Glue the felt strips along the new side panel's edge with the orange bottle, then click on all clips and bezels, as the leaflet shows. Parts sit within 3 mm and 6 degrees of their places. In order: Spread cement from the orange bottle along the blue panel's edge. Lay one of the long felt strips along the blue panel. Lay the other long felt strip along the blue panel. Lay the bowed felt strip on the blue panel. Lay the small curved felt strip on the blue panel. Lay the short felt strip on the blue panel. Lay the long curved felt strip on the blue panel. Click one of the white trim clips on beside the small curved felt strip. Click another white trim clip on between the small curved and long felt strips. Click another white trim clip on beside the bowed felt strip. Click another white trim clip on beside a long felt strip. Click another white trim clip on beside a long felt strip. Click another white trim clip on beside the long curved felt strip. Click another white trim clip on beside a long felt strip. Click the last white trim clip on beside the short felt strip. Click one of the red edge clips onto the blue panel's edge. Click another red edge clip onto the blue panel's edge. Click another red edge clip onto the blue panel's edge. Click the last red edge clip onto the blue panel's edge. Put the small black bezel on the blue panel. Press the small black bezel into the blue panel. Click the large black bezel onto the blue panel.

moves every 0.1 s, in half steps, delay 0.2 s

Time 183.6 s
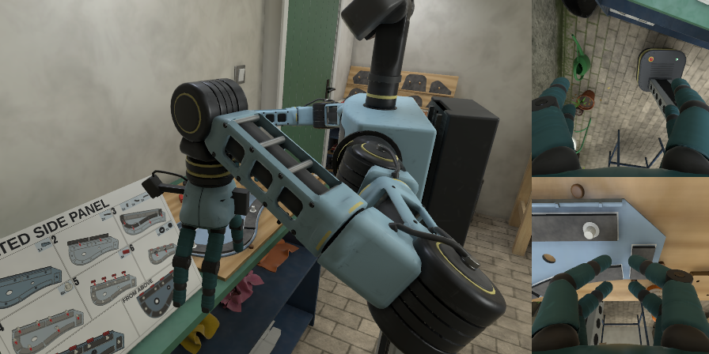C523 R495633568522597488547500588018t519483631i519517631m481518631r481482631e559572573 L487579360500600500522500598111t519566631i519434631m481434631r481566631e544558323

R627494592
R628494593
R631496594
R631500594
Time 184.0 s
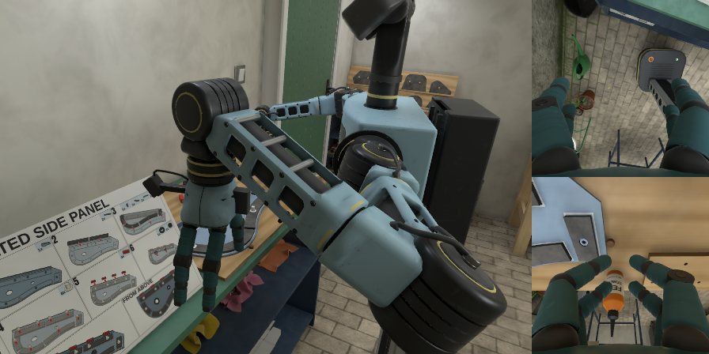C523 R517632584522597488547501588019t519483631i519518631m481518631r481482631e577561575 L487579360500600500522500598111t519566631i519434631m481434631r481566631e544558323

R630502592
R628502593e542464484
R627504592502500499500
R621508586
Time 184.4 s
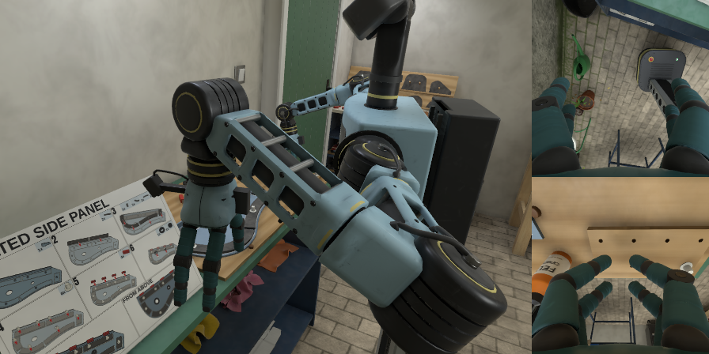C523 R539632601522597487547501588019t519483631i519518631m481518631r481482631e588550573 L487579360500600500522500598111t519566631i519434631m481434631r481566631e544558323

R600510569
R568510548
R536506525
hold
